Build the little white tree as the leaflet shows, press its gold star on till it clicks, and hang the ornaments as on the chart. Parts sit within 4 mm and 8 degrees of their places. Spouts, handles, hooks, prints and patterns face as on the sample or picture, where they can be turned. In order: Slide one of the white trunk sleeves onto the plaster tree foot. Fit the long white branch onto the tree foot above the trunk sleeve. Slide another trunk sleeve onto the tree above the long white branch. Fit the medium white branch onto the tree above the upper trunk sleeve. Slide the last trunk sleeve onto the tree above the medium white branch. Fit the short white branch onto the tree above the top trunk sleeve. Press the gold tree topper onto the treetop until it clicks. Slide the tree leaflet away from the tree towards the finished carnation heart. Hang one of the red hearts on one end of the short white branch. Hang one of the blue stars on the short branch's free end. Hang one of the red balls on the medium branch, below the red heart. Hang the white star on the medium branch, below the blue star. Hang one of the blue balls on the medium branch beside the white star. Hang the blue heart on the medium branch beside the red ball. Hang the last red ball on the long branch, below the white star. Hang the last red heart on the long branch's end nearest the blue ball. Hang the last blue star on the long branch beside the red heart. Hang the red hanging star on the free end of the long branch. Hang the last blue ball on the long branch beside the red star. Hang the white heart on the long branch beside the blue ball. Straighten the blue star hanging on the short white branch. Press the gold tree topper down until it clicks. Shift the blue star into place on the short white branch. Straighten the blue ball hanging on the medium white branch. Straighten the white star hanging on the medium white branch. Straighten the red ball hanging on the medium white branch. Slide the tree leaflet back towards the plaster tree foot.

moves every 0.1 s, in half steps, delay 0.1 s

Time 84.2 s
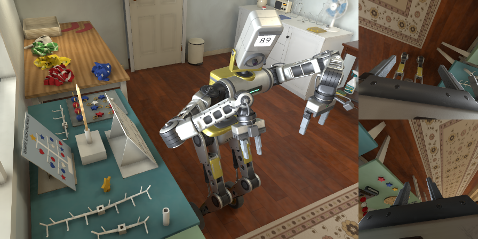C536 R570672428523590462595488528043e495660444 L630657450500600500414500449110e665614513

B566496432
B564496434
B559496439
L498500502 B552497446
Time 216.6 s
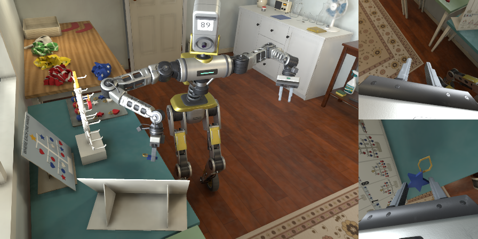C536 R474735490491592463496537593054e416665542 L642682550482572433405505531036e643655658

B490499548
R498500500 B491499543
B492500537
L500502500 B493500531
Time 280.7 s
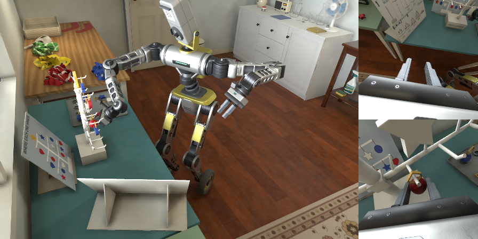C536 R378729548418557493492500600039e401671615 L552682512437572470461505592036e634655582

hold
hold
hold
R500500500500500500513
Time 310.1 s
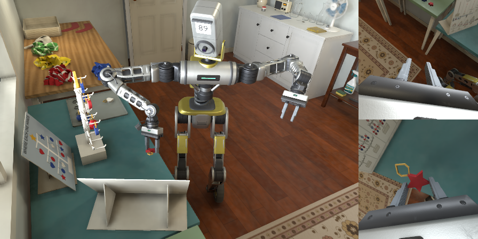C536 R466738508499592462421523557054e410660562 L627682502461572442420505560036e662654607

B524498428
L499500498 B525498424
B525498421
B526498419
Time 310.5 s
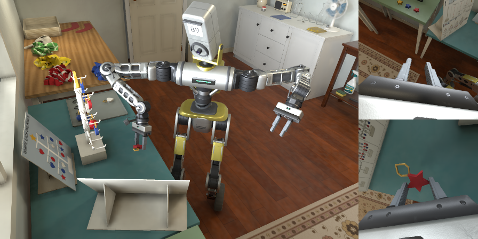C536 R450738515491592463435523573054e407660580 L605682474449572452435505576036e662654571

R500500503 B527498418
B527498418
B526498419
B525498421
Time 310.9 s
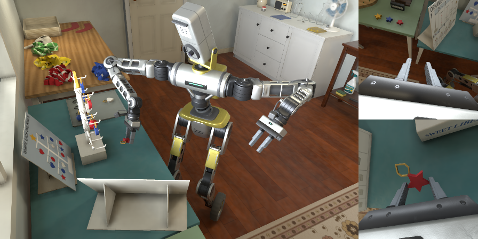C536 R434738528482592466455523586054e408660601 L574682450439572466455505589036e653654530

B525499425
B523499430
B521499436
R500500500 B519499442
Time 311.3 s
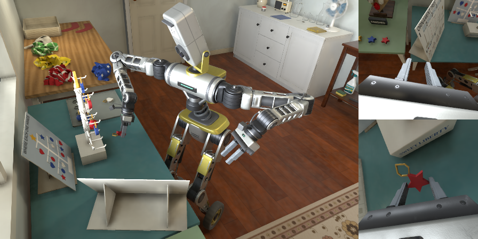C536 R422738542475592471475523594054e413660620 L542682435433572480476505597036e636654495

B517499449
R499500497 L502500501 B514499457
B511499466
B508500475
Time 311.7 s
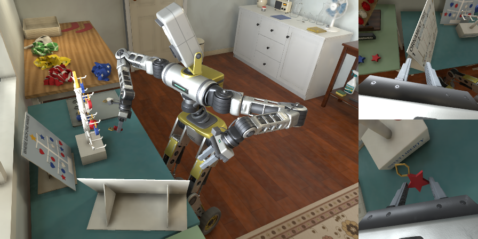C536 R416738553471592475489523597054e419660631 L520682430431572490490505599036e620654474

L503500499 B505500484
R501500498 L504500499
hold
hold
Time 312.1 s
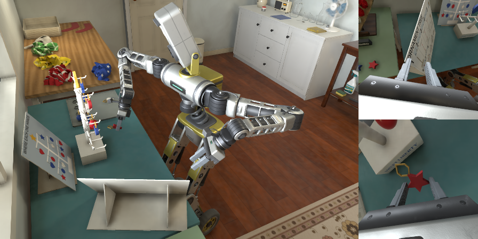C536 R415738556470592476493523597054e421660635 L514682429431572492494505600036e614654468

hold
hold
R496502486496496505500
R490506468490492512500
R483510441481486524500
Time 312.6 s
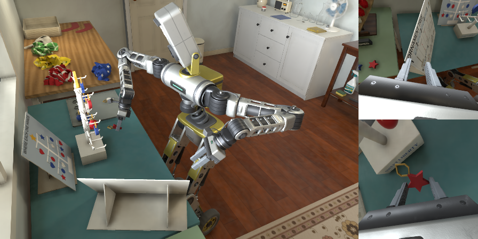C536 R415738555469592475491524597054e420660634 L515682429431572492494505600036e615654468

R484510417472480532500
R495506401467482536500
R507498396462486537500
R520488393460494539500
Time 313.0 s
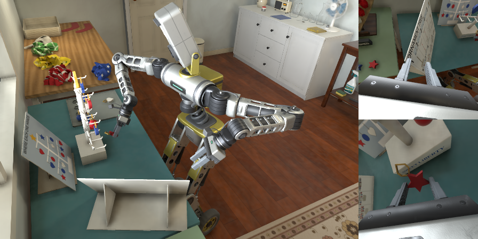C536 R412740538455577455474536589054e413665623 L514682429431572492494505600036e615654468

R530480394458500538500e480582388
R536472396460508539500
R533464399462516537500
R527456404465524536500
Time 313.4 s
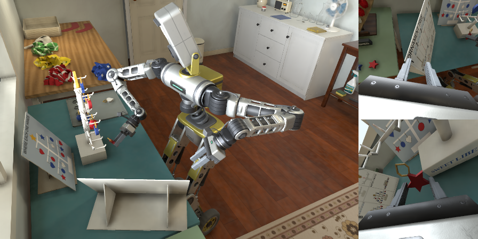C536 R417736516438546437461551576054e409682601 L514682429431572492494505600036e615654468

R520454408467530534500
R511454416474534534500
R502456426479534529500e561560409
R496466447486526521500e554550449
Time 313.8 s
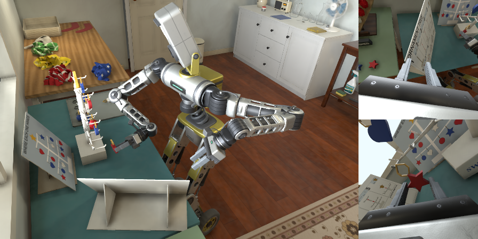C536 R421727496417513445462558572054e417699574 L514682429431572492494505600036e615654468

R494480469492516512500e538534475
R496490486498508508500e519516491
hold
hold
